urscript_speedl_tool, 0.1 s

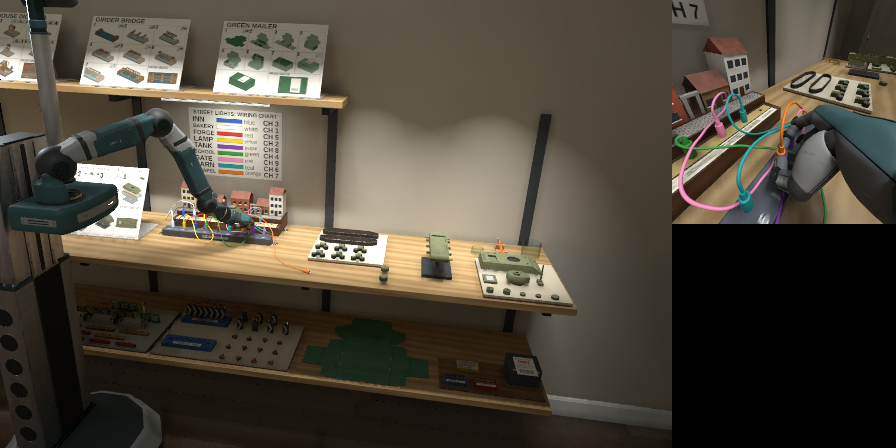R -354 770 1983, -2 79 62, 100 -1 5, 1, tips 18 35 107, 22 56 109, 6 45 63. Base. Camera 822, 1 35 94, 100 -4 0

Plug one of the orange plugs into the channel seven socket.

speedl(in_tool([0.034, -0.002, 0.026, 0.04, 0.00, -0.03]), a=5)
rq_move(255)
set_thumb([0.000, 0.000, 0.000])
set_index([0.000, 0.000, 0.000])
set_middle([0.000, 0.000, 0.000])
set_base([0.000, 0.000, 0.00])
